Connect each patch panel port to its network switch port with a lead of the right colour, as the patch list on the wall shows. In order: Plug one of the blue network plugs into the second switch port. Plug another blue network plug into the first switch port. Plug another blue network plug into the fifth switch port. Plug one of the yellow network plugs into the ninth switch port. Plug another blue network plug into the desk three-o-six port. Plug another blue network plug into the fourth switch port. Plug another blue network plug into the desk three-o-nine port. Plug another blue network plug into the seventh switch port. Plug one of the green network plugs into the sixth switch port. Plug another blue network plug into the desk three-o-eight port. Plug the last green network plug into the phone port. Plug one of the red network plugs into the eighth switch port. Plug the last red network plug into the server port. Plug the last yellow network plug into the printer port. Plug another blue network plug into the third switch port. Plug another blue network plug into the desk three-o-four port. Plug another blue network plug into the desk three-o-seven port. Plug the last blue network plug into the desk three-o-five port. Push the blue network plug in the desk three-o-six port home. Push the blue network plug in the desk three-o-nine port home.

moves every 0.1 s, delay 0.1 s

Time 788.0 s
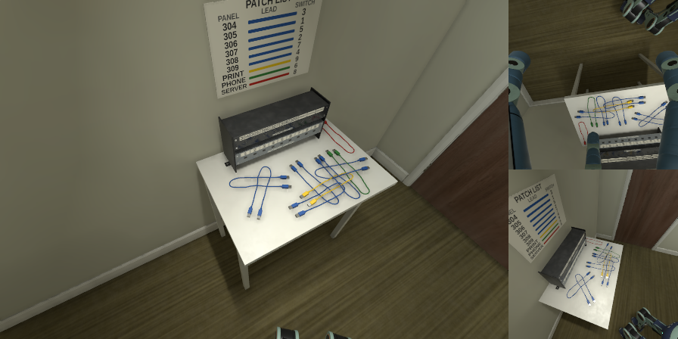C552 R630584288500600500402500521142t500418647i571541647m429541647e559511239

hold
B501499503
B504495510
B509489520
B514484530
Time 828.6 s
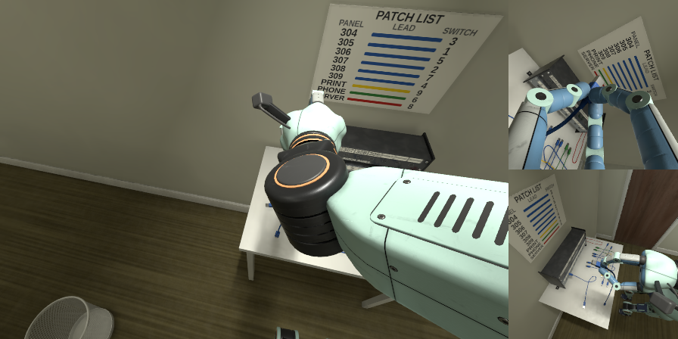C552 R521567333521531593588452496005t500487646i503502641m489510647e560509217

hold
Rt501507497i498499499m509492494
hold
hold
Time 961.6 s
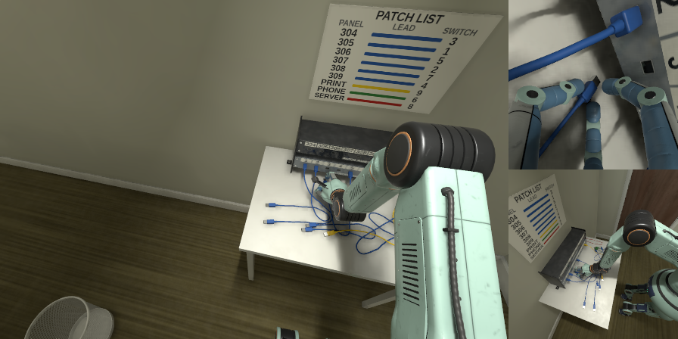C552 R568687376506561579589461524025t500480646i517510647m482510646e561565304

Rt500499501
hold
Rt500504501i496497500m504498500
R500503501
R500504501t500505500i495497500m504498500
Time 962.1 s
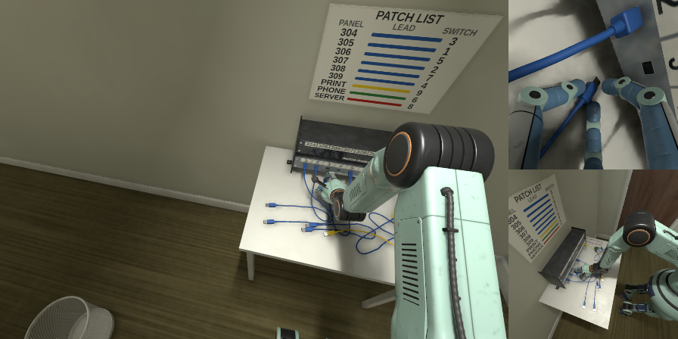C552 R568688377505561579589461524019t500484647i515509647m485509646e561565304

R500503500t500503500i496498500m504497500
Ri497499499m502497499
Rt500504498i494497496m506495496
Rt500507496i491495494m509492494
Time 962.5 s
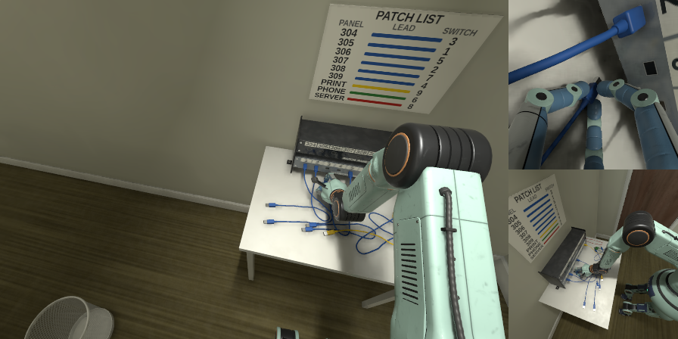C552 R568688377505561579589461524012t500487646i511506646m487509647e561566304

Rm509492494
Rt500507497i494496497m509491495
Ri497498499
R500497499t500511495i493496496m514488491
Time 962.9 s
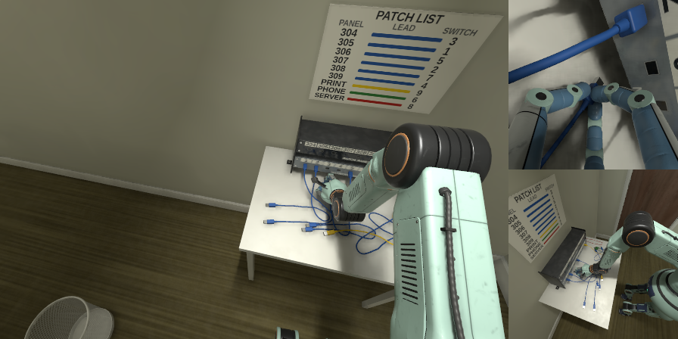C552 R568688377505561579589461524006t500488646i505503642m488510646e561566304

R500491497t500515492i489494492m518485487
R500480492498501500500t500512494i492496495m515487490
R499469485495503500500t500509496i496498498m511489493
R497460482493505501500t500509495m511488492
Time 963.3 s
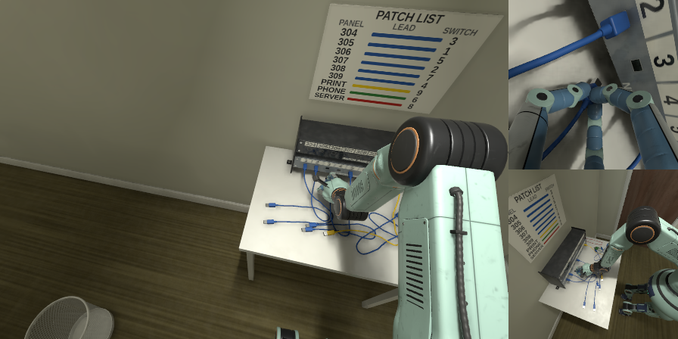C552 R568680373507564577589461524005t500488646i503502641m488509646e560557300

R496456482492506501500t500511494i495498497m513487491
R495453484493506501500t500512493i494497496m514486490
R492451488496505500500
R491453494501505500500
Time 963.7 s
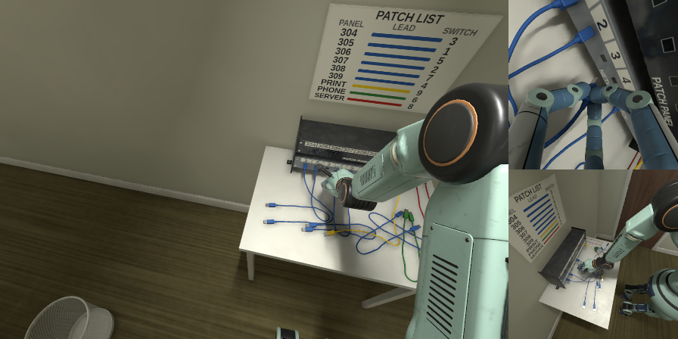C552 R566661366512570570591464519005t500488646i503502641m488509646e555537286

R491460501507504499500i494497496
R494474509511503497500t500511495i495498498m513487491
R498491516513501497500t500509496i498500499m510488493
R501501519510500498500t500511495i496499498m512487491
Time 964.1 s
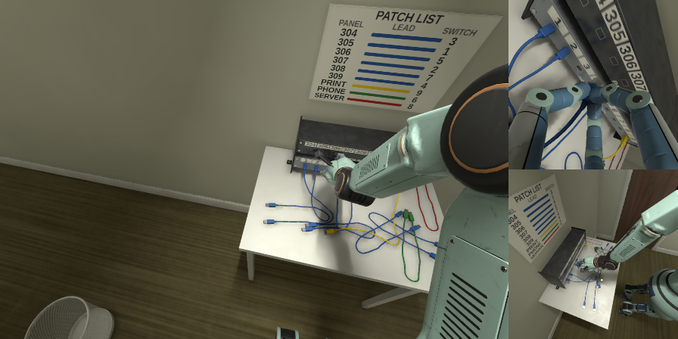C552 R564649369517559579591460510005t500487646i503502642m488509646e552533283

R503501519505500499500t500510495i497499498m511487492
R502500514502500499500t500509495i498500499m509488493
Ri499500500
R500500501t500508496i499501500
